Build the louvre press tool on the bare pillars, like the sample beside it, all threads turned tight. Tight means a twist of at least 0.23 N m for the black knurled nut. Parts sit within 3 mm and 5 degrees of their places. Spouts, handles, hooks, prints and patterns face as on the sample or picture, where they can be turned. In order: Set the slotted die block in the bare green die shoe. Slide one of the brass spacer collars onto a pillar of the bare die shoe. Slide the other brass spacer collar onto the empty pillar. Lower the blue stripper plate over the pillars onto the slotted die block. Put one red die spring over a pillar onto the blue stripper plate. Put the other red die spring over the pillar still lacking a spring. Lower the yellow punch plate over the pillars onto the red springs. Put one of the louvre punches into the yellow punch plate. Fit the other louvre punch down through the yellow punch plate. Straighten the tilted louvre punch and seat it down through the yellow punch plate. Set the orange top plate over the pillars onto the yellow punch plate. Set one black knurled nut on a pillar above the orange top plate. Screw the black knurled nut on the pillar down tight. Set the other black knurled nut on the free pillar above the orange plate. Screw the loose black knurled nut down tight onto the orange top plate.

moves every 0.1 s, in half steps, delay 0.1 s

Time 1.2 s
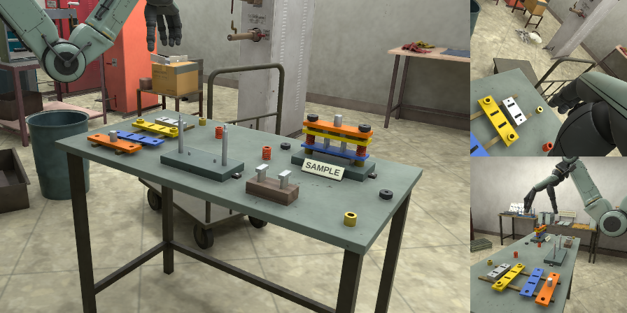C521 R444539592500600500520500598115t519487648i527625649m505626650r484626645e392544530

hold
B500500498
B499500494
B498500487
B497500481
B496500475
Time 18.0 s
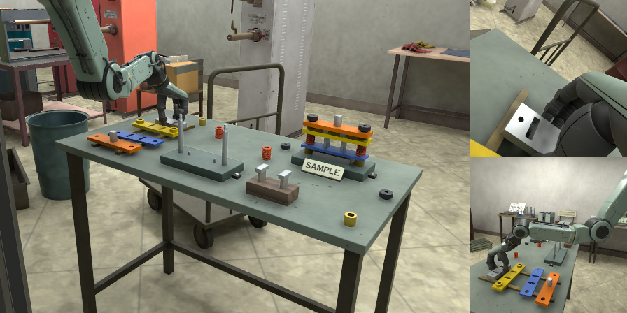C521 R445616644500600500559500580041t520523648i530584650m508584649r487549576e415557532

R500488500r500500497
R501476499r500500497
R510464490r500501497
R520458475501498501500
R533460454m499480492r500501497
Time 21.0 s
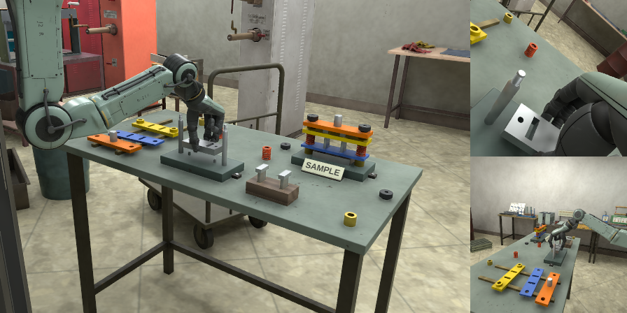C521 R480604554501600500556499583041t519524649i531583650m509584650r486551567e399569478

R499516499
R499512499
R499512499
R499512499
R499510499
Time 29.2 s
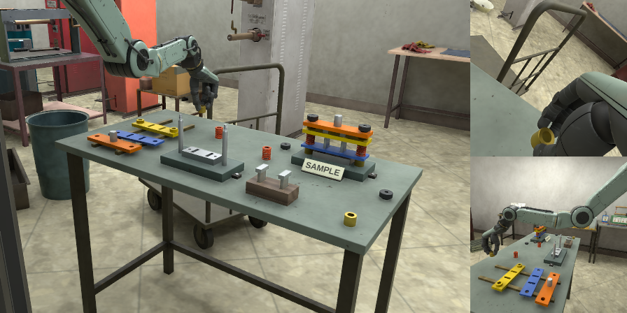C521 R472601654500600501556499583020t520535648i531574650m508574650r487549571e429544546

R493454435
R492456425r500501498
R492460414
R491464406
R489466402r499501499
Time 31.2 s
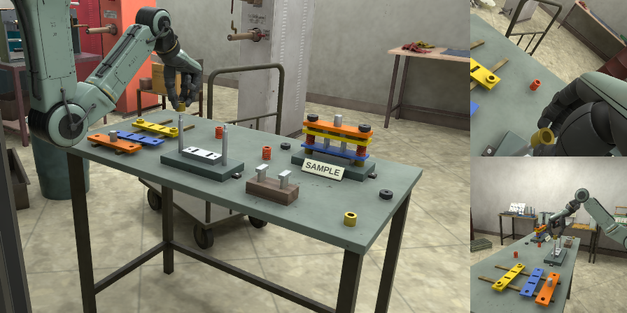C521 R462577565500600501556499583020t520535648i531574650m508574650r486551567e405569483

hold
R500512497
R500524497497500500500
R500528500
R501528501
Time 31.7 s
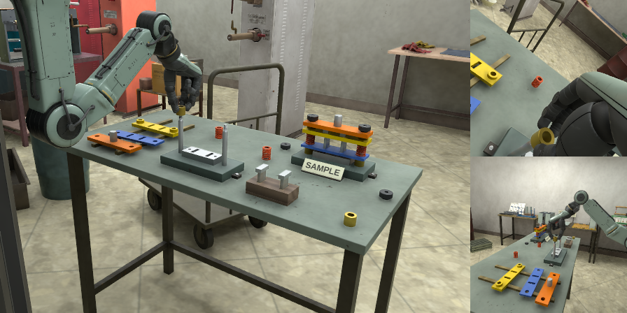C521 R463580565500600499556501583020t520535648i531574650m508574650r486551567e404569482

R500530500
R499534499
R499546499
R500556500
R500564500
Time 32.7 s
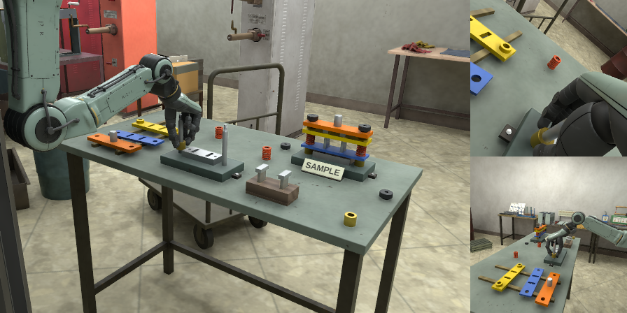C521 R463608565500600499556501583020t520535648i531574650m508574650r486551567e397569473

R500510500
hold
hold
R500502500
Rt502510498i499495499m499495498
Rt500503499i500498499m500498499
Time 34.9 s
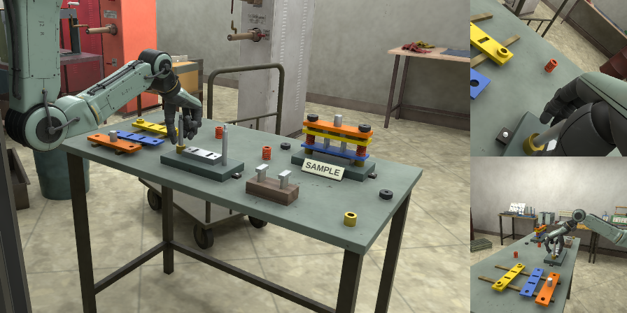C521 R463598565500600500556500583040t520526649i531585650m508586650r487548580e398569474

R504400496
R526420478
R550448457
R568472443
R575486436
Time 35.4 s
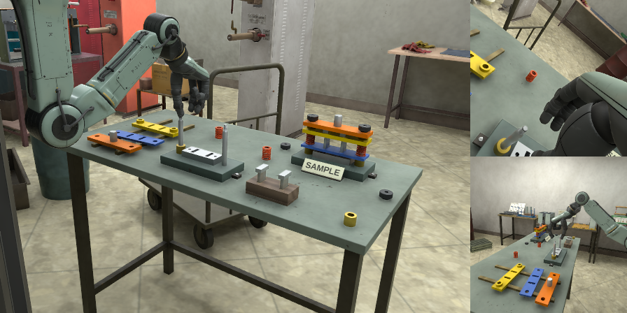C521 R470580558500600500556500583040t520526649i531585650m508586650r487548580e404569481

R578494434
R581498431
R582500430
R584502428
R584504428
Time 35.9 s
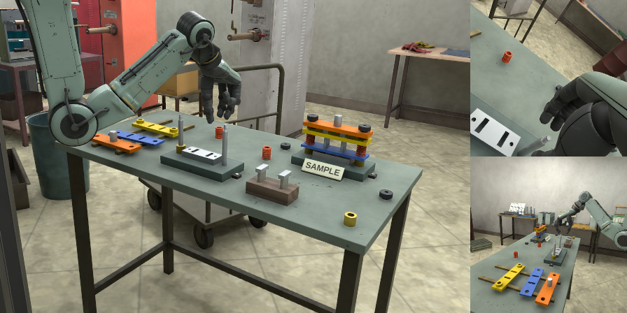C521 R492579539500600500555500583040t520526649i531585650m508586650r487548580e412569486

R582506430
R581508431
R581510431
R582512430
R582512430
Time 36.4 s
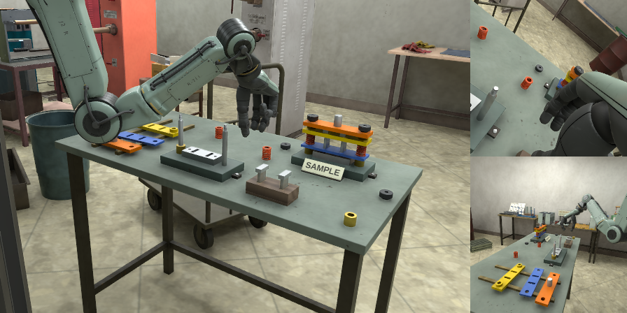C521 R516581519500600500555500583040t520526649i531585650m508586650r487548580e427567485

R581514431
R581516431
R581518431
R579520430
R579522430
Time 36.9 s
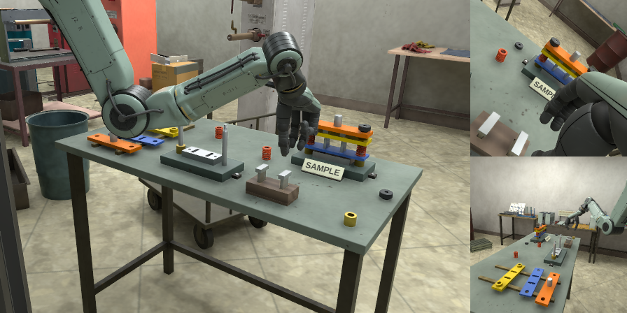C521 R538586499499600500555501583040t520526649i531585650m508586650r487548580e445561480

R579524432501500499500
R578528434
R576530435
R568534443
R558536453
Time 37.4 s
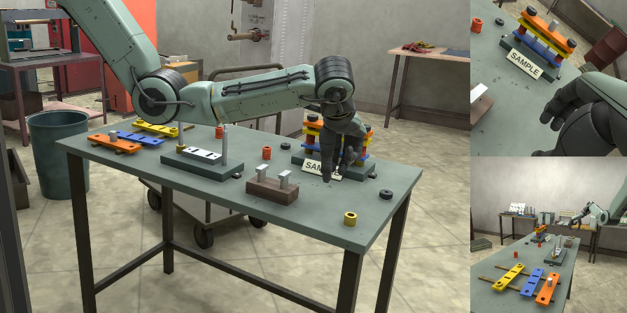C521 R560593480499600501555500583040t520526649i531585650m508586650r487548580e464550471

R549538459
R535538472
R520532486
R507518496
hold
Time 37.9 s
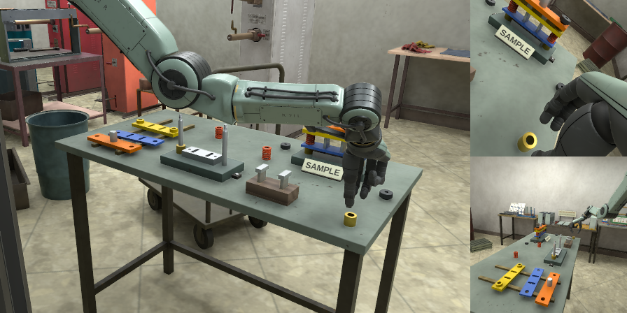C521 R570603472499600501555500583040t520526649i531585650m508586650r487548580e475540465

hold
hold
R501514510
R502530517
R501546516
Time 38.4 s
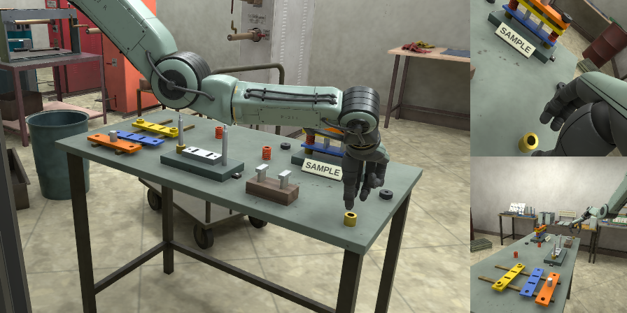C521 R570605473500600500555500583040t520526649i531585650m508586650r487548580e474541465

R501550510
R500542503
R500528500
R500514500
hold
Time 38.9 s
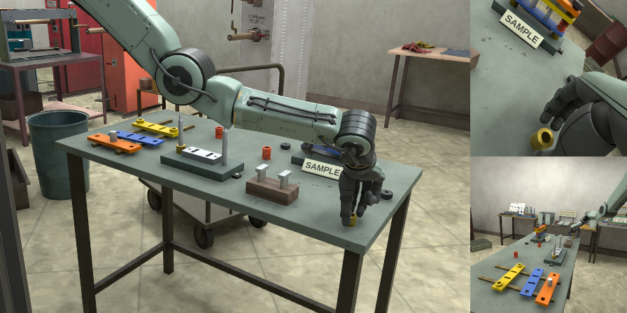C521 R570616475500600500555500583040t520526649i531585650m508586650r487548580e477539466

hold
Rt500502500i500499500m500498500
Rt500505500i500495500m500495500
hold
Rt500504500i500495500m500495500
Rt500504500i500495500m500495500
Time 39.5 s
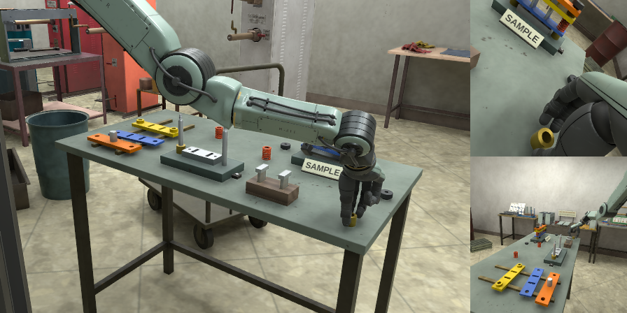C521 R570616475500600500555500583031t520531649i531581650m508581650r487548580e477539466

Rt500504500i500495500m500495500
Rt500504500i500495500m500495500
Rt499504500i500495500m500495500
Rt499499500i500495500m500498500
Rt500501500i499500500
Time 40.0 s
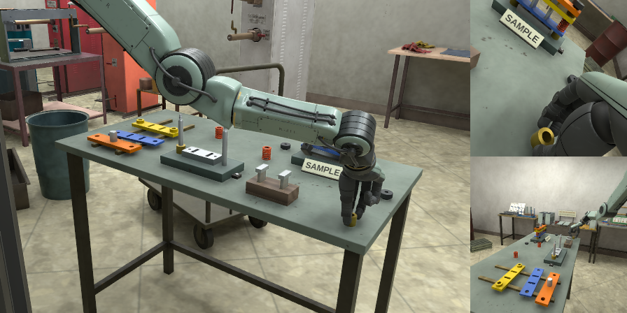C521 R570616475500600500555500583022t520534649i531575650m508576650r487548580e477539466

Rt501506498i499499499m500498498r500500499
Rt501512497i499497499m500496498r500500496
R500498500t501514496i499495498m499494497
R500484500i499494498m499494498r500500496
R499468501t501512497r500500497
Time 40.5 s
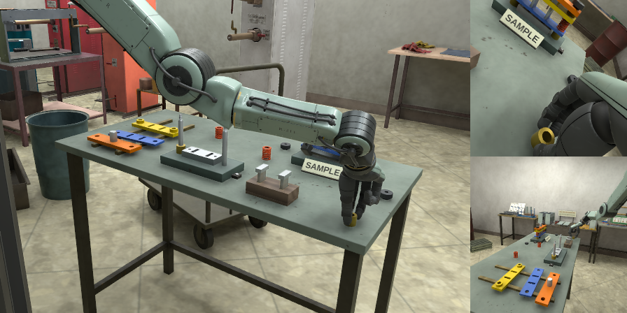C521 R570616475500600500555500583020t520536648i531574650m508575649r487548576e476539466

R490450510r500500497
R483438517m500494498r500501497
R473436523r500501497
R461444535
R454450541r500501497
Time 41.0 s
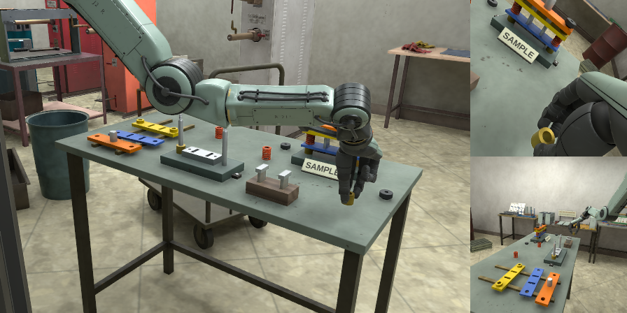C521 R565601479500600500555500583019t520536648i531574650m508575649r487549571e467548470

R447452551
R436456561
R428460566r500501498
R425464569
R424468571
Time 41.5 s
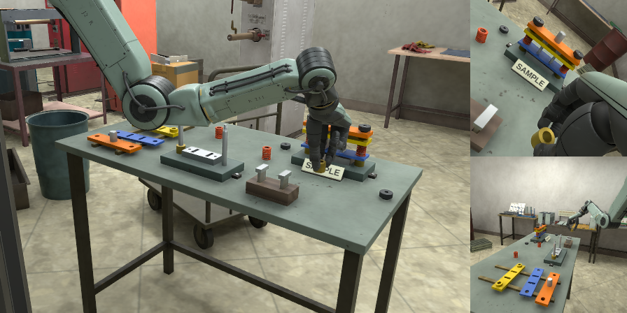C521 R550589493501600500556500583019t520536648i531574650m508575649r487550569e456556476

R422472572
R421476573
R421478573
R419480572
R421482573
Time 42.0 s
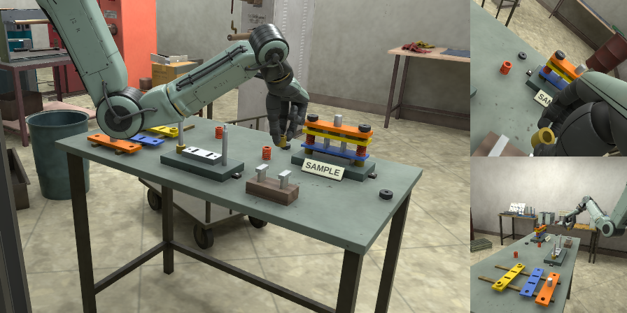C521 R529581513501600500556500583019t520536648i531574650m508575649r487551567e439564484

R421484573
R421486573
R422490572
R425492569501500501500
R439496555
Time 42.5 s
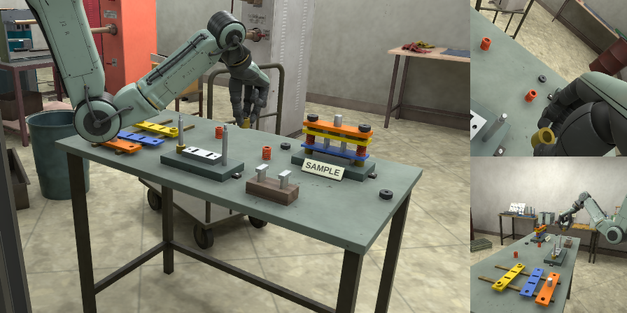C521 R506577533500600500556500583019t520536648i531574650m508575649r487551567e424568488

R458502537
R477502519
R493500507
hold
hold
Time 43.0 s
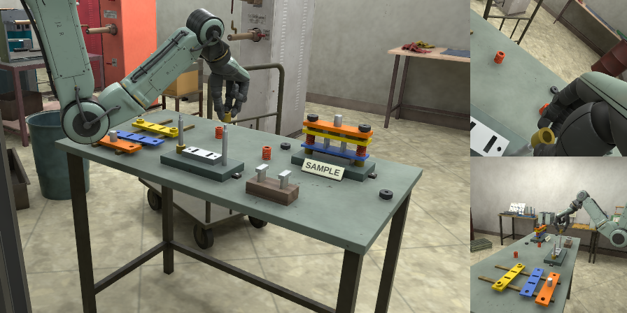C521 R496577543500600500556500583019t520536648i531574650m508575649r487551567e418569488

R501512499
R501522499
R499528499
R500528500
R500530500
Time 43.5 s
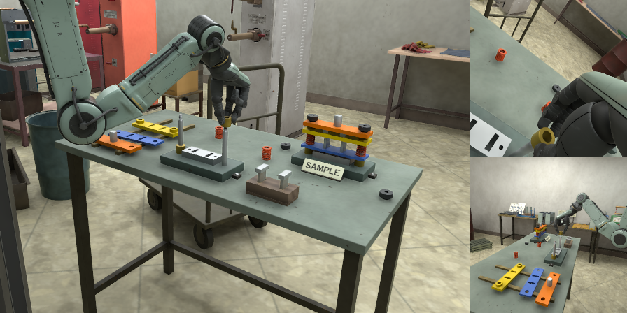C521 R496582542500600500556500583019t520536648i531574650m508575649r487551567e415569487

R500534500
R500546500
R500558500
R500564500
R500564500
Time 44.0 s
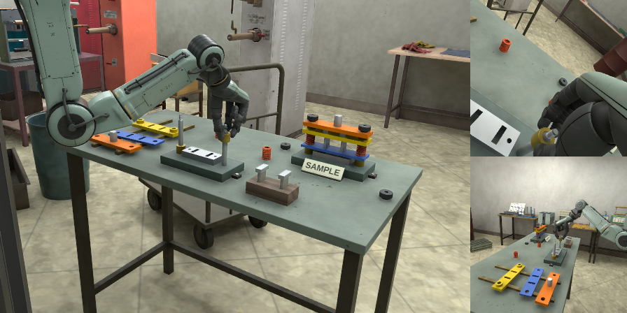C521 R496595542500600500555500583019t520536648i531574650m508574649r487551567e409569484

R500560500
R500552500
R500536500
R500524500
R500512500
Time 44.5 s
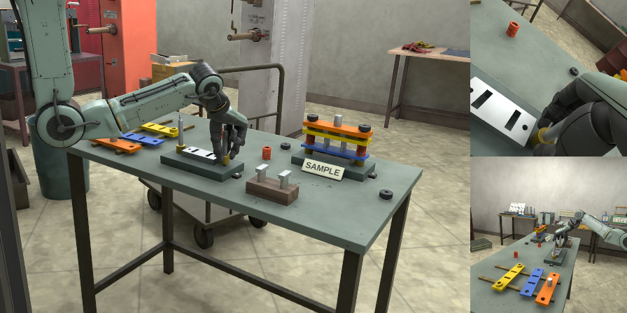C521 R496609542500600500555500583019t520536648i531574650m508574649r487551567e406569483

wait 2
Rt500509498i499496499m500496499r500501500
Rt500503500i500499500m500499500r500501500
Rt500499500i500501500m500501500r500499500
Rr500499500
Ri500501500m500501500
Rt500499500i500501500m500501500
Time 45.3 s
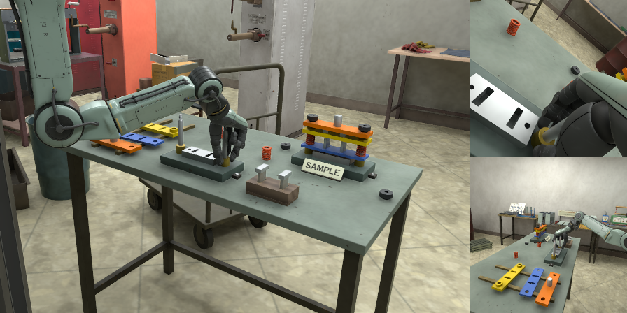C521 R496610543500600500556500583022t520534649i531575650m508575649r487551567e405569483

Rt500497500i500503500m500503500
Rt500493500i500509500m500509500r500499504
Rt500490500i500511500m500512500r500499506
Rt500489500i500513500m500513500r500497508
R500500500t500489500i500512500m500511500r500499507
Rm500508500r500499506
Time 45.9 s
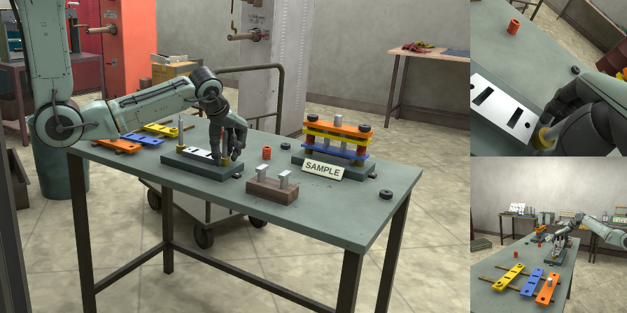C521 R496610543500600500556500583047t519523649i531588650m508589650r487548574e405569483

Ri500505500
Rr500500502
Rr500500501
hold
R500498500
R500488500
R500472500
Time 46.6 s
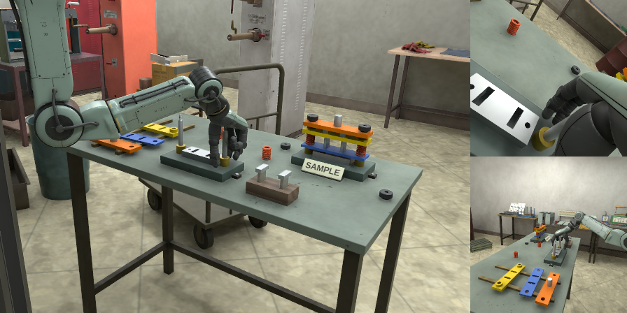C521 R496610543500600500556500583059t519517649i531595650m508595650r487548579e405569483

R500450500
R500432500
R500414500
R497406503
R483420514
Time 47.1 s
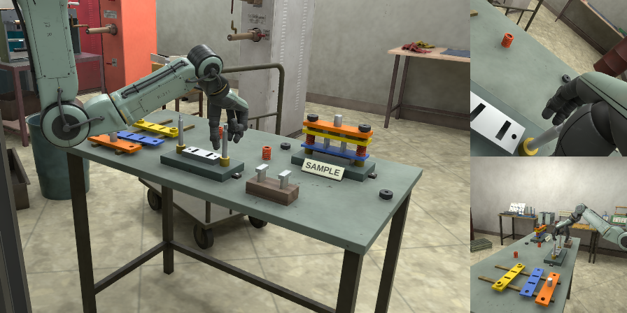C521 R496594542500600501556499583059t519517649i531595650m508595650r487548579e409569484

R464440529499498501500
R442472547
R427498559500498500500
R419510563501496501500
R419512563501496501500
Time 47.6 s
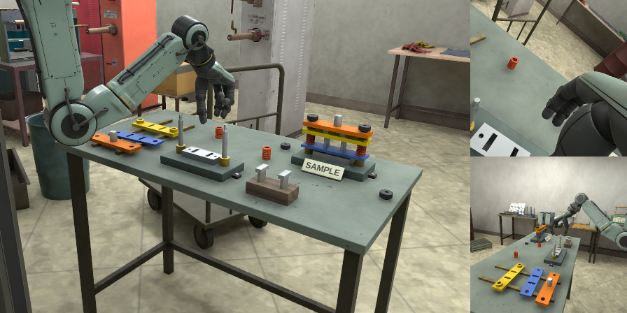C521 R484582552500600500555500584059t519517649i531595650m508595650r487548579e409569485

R421514562501496501500
R421514562
R421516562501498501500
R419518563501496501500
R421520562
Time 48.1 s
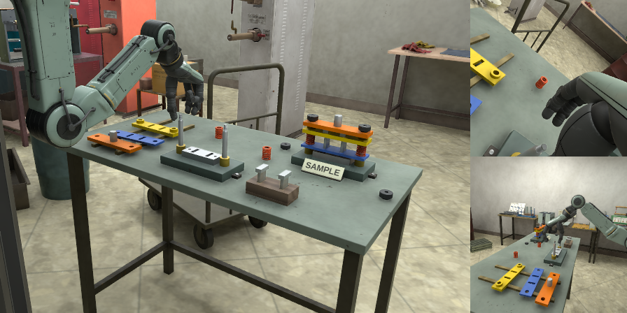C521 R461585570500600500553500585059t519517649i531595650m508595650r487548579e404569481

R422520561501496501500
R422522561
R422524563501496501500
R422528561
R425534558501496501500
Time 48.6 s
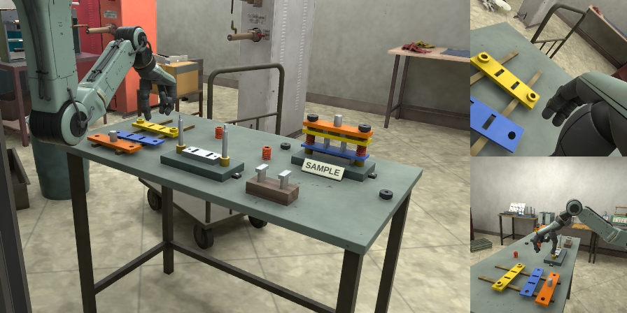C521 R439592587500600499550501587059t519517649i531595650m508595650r487548579e406569484

R431540555
R440544547
R460542533501498501500
R480534517
R494518506
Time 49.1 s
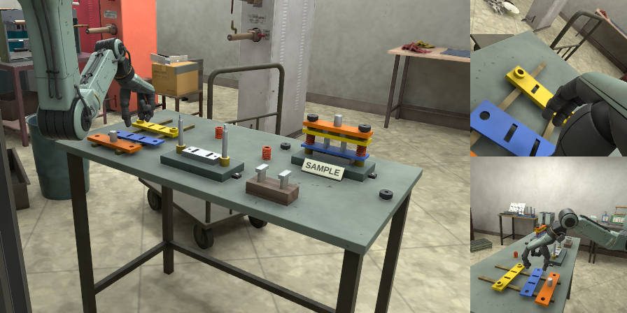C521 R422603601500600499548501588059t519517649i531595650m508595650r487548579e406569490

R500506500
hold
R501500499
hold
hold
R500514508
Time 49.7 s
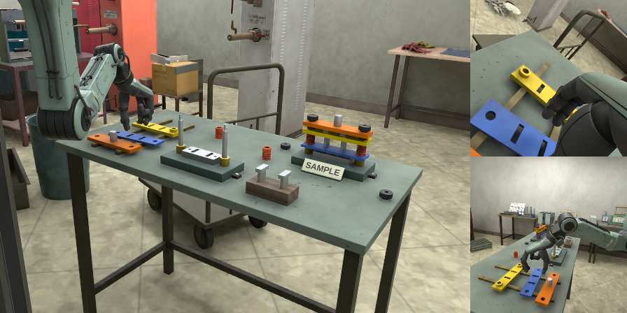C521 R421605601499600500548500588059t519517649i531595650m508595650r487548579e406569490

R501530516
R501544513
R500550508501498499500
R500542503
R499528499
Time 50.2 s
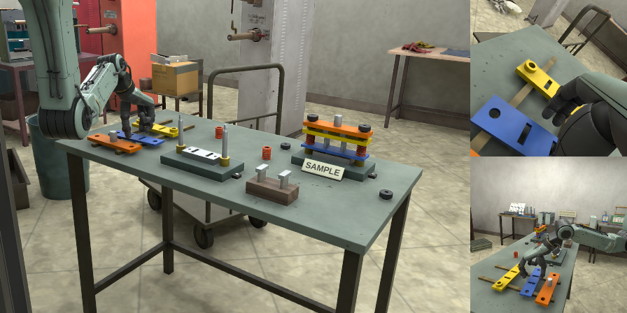C521 R421614604500600500547500588059t519517649i531595650m508595650r487548579e406569490

R500514497
hold
hold
hold
Rt500504500i500497500m500497500
Rt500505500i500495500m500495500
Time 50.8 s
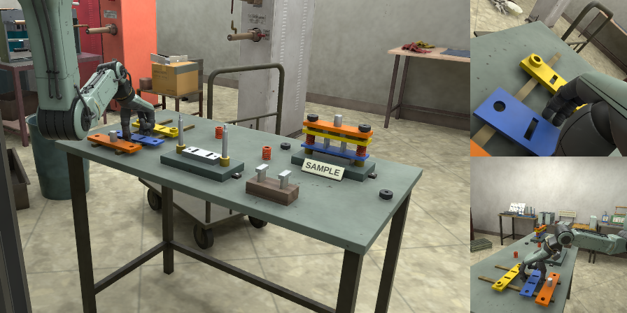C521 R421618604500600500547500588059t519517649i531595650m508595650r487548579e406569489

Rt500505500
Rt500499500i500495500m500495500
Rt500499500i500496500m500496500
Ri500496500m500496500
Ri500496500m500496500
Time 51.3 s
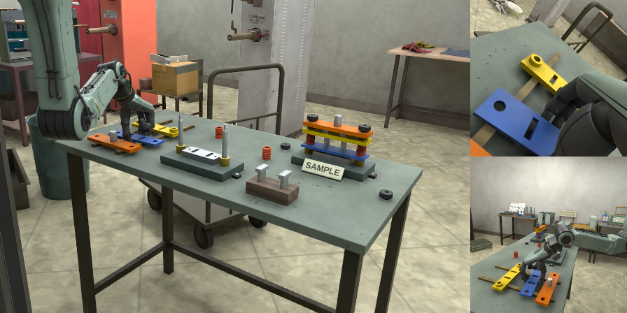C521 R421618604500600500547500588050t519518649i531586650m508586650r487548579e406569489

Ri500496500m500496500
R500500500t500501500i500501500m501500500
Rt501517498i499494499m500494498r500500499
Rt503534493i498486497m500487496r500500496
Rt504544487i498479495m499481493
Ri498480494m499481493r500500496
Rt504544486i498477493m499478492r500500497
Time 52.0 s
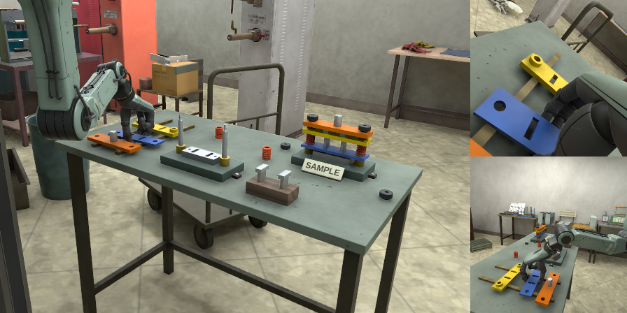C521 R421618604500600500547500588045t520521649i531585650m508585649r487548576e406569489

Rr500500497
Ri498478494r500501497
R501494501r500501497
R501482501
R501464501r500501497
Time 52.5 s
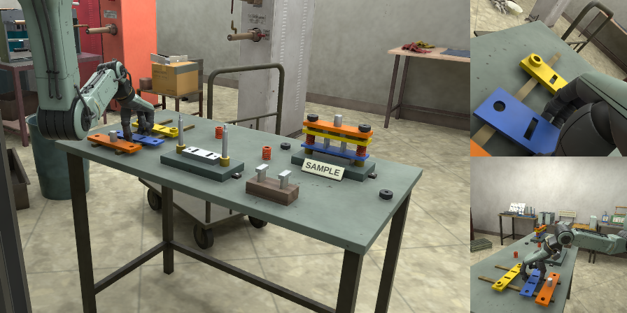C521 R421618604500600500547500588044t520522649i531585650m508585650r487549571e406569490

R501446499500502500500
R510434490
R522418482500502500500r500501498
R533414471
R546418461500502500500
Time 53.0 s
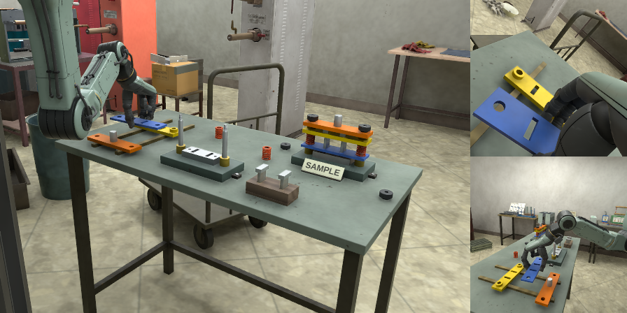C521 R425598600500600501548500588044t520522649i531585650m508585650r487551568e406569490

R558428450500504500500
R565436443
R571444441497504500500
R573452438
R575460436499504499500
